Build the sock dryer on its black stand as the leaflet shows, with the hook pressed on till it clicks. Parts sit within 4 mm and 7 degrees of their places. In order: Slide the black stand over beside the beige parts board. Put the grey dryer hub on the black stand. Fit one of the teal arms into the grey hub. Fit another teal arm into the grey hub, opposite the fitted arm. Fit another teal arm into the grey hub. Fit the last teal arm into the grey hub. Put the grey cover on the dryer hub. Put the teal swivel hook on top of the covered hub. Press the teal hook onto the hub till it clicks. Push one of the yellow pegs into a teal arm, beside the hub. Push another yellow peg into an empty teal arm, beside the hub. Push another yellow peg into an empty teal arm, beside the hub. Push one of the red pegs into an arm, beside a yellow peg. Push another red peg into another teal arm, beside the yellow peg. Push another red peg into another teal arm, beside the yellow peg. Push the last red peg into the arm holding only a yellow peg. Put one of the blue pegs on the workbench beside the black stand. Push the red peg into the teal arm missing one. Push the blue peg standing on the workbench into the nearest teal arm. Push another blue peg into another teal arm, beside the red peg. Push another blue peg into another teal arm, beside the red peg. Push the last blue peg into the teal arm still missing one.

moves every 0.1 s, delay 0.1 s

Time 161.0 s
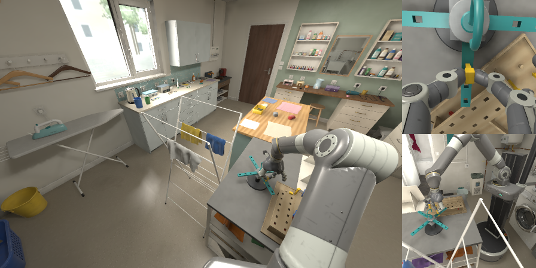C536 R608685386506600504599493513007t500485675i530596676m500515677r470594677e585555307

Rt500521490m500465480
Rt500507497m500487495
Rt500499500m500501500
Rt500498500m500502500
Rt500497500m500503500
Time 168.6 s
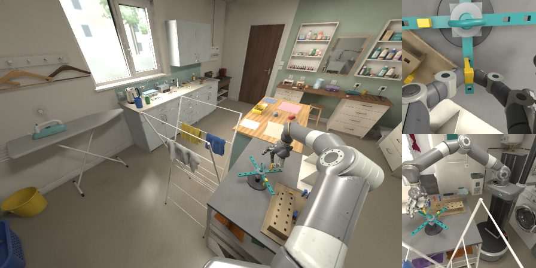C536 R624672406497600503495497600007t500483675i530597676m500513677r470594676e602573312

hold
hold
R501501499504499500500
R502503499507498501500
R502503498
R500504500
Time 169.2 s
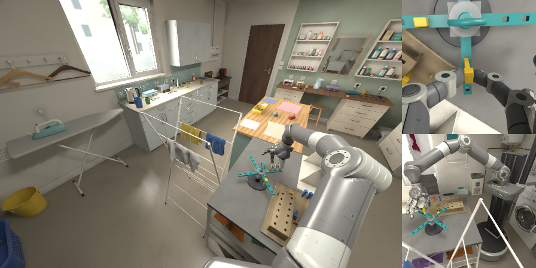C536 R624673406496600509494491599007t500483675i530597676m500513677r470594676e604572309

R499507501
R499508500
R500505499501500500500
hold
hold
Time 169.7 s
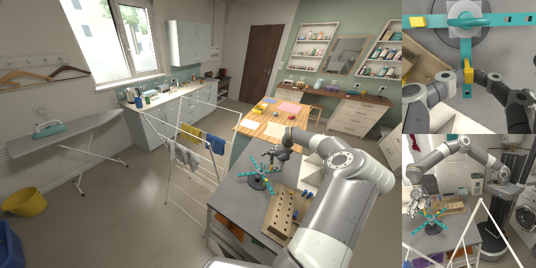C536 R624676406496599510494490599007t500483675i530597676m500513677r470594676e604573309

hold
R500509500
R500519500
R499526500e507513504
R499525500
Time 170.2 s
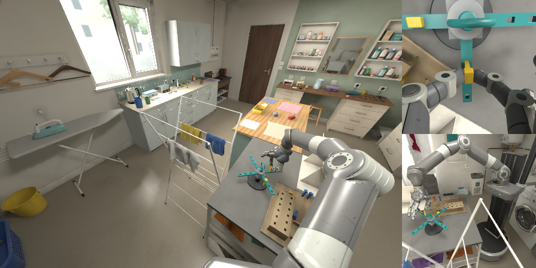C536 R624681406496599510494490599007t500483675i530597676m500513677r470594676e606576310

R500516500
Rt500521490i500499500m500466481
Rt500507497m500487495
Rt500499500i500501500m500501500
Rt500498500i500501500m500502500
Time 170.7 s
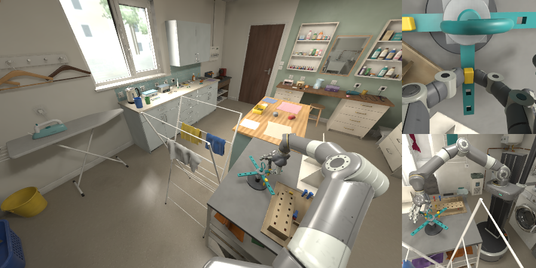C536 R624687406496599510494490599009t500482675i530596676m500514677r470594676e607578311

Rt500497500m500503500
Rt500497500m500502500
Rt500497500m500502500
Ri500509495m500504500r500510495
Ri500515491r500517491
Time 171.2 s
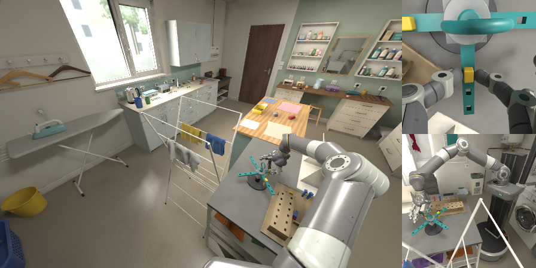C536 R624687406496599510494490599018t500478675i530599675m500518678r470596675e607578311

Rt500499501i500520487m500503500r500517490
Rt500499501i500515490r500516489
Rt500499501i500512491r500514490
Ri500507494r500510492
Ri500504496r500506495
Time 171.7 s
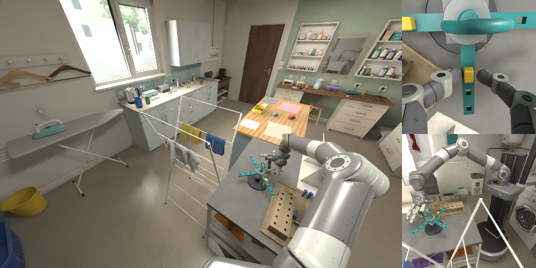C536 R624687406496599510494490599022t500476676i530621660m500521678r470621660e607578311

Ri500503497
R500499500t500501500
R500491500500502500500t500505498i500503497m500494498r500503497
R500482499500506500500t500501500i500504497m500500501r500504496
R500482498500515500500t500505498i500502498m500493498r500502498
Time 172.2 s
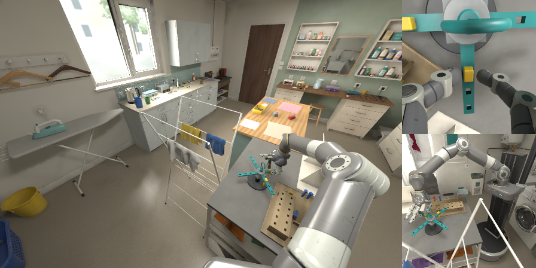C536 R624683406497599510498490599017t500479675i530621660m500519677r470620661e606575310

R501488496499524500500t500499501i500504496m500502501r500503497
R502494494499529500500i500502498
R504496492500532500500r500503497
R505498489500534500500r500503497e493488496
R506500488500535500500r500503497e492490498
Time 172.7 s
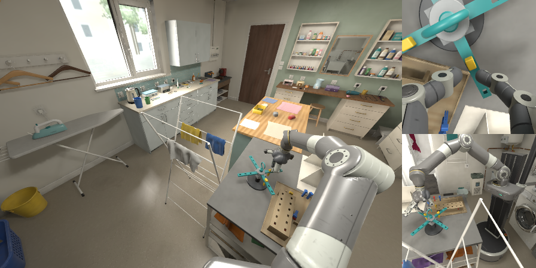C536 R625679403502599510546490588019t500478676i530625657m500520678r470618662e601568309

R507502488500536499500r500503497e490491500
R506502488499537499500r500503497
R506501488499537500500r500504496
R506501488500536500500
R507501488500536500500r500506495
